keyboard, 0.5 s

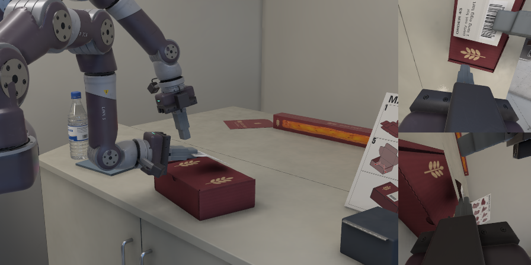R -26 358 1209, 85 15 51, 13 -99 6, 0. L -43 340 1323, 21 98 0, -84 19 -51, 0. Base. Camera 486, 0 25 97, 100 1 0

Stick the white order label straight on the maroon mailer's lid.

R> a10 f26 s7 k1 j1 x1 L> d70 f25 s47
